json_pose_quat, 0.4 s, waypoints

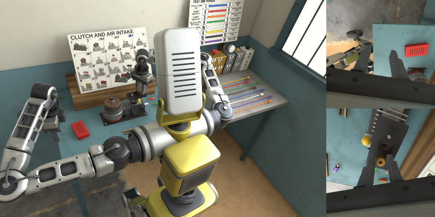R 477 -73 910, 0 0 -100, 89 46 0, 26. L 285 375 977, 0 0 -100, 97 -26 0, 38. Base. Camera -381 362 1696, 60 -42 -68, -49 -87 10
{"right": {"position": [0.477, -0.073, 0.910], "rotation": [0.002, -0.521, -0.853, 0.000], "gripper": 0.026}, "left": {"position": [0.285, 0.375, 0.977], "rotation": [0.001, 0.794, 0.608, 0.001], "gripper": 0.038}, "base": [0.000, 0.000, 0.000]}

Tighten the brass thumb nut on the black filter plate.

{"right": {"position": [0.478, -0.073, 0.911], "rotation": [0.003, -0.086, -0.996, 0.001]}, "left": {"position": [0.285, 0.375, 0.976]}}
